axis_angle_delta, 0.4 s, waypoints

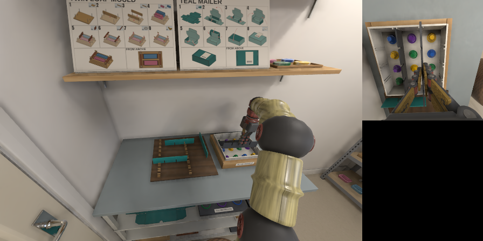R 510 -407 125, 1 5 -100, -98 21 0, 4. Base. Camera 60 159 707, 79 -26 -56, -31 -95 0

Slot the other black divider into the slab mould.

position: 0.0 0.2 -2.5; rotation: -1.00 0.09 -0.01 2.7; gripper: 0.0
base: 0.0 0.0 0.0
